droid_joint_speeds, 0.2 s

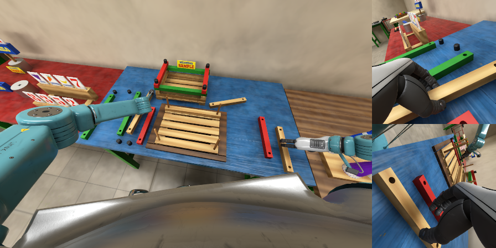R joints 88 101 -133 90 164 -36 -151, 281 -527 57, 39 -13 -91, 31 95 0, 41, tips 15 19 125, 21 74 126, 4 75 125. L joints 70 18 -104 64 -150 72 -30, 610 197 29, 39 -15 -91, -34 -94 0, 21, tips 15 -28 124, 21 -64 126, 4 -65 125. Torso joints 368. Base. Camera 117 -9 610, 52 -7 -85, -13 -99 0

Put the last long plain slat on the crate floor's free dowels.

[0.00, 0.00, 0.00, 0.00, 0.00, 0.00, 0.00, 0.57, 0.000, 0.000, 0.000, 0.000, 0.000, 0.000, 0.000, 0.000, 0.000, 0.34, 0.36, 0.09, 0.72, 0.16, 0.40, -0.08, 0.93, 0.000, 0.000, 0.000, 0.002, 0.007, -0.005, 0.000, 0.008, -0.004, 0.000, 0.000, 0.000, 0.00]
